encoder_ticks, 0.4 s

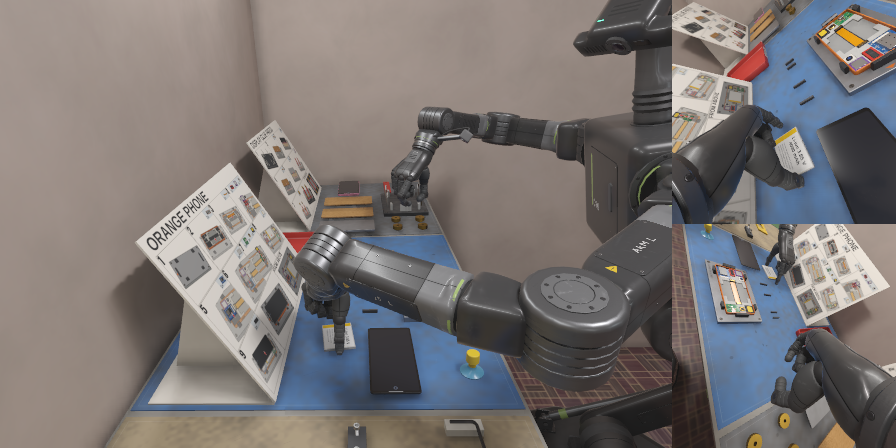R joints 95 57 -75 114 92 -64 0, 479 -157 107, 0 0 -100, 55 83 0, 15, tips 17 26 107, 17 68 108, 6 44 74, -10 40 66, -21 39 59. L joints 85 51 -74 76 109 -68 -52, 578 256 13, 0 0 -100, -32 95 0, 58, tips 15 3 124, 15 -96 126, 6 -44 74, -10 -40 66, -21 -39 59. Torso joints 182. Base. Camera 399 875 470, 25 -90 -37, -97 -25 -5
3127,2700,1200,3341,3100,1315,2044,15,17,26,107,17,68,108,6,44,74,-10,40,66,-21,39,59,3016,2627,1202,2918,3283,1280,1453,58,15,3,124,15,-96,126,6,-44,74,-10,-40,66,-21,-39,59,182,0,0,2048

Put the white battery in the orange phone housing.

3129,2700,1201,3341,3101,1313,2044,15,17,26,106,17,68,108,6,44,74,-10,41,66,-21,39,59,3030,2614,1184,2919,3284,1291,1466,59,15,3,124,15,-97,125,6,-44,73,-10,-40,66,-22,-39,59,181,0,0,2048
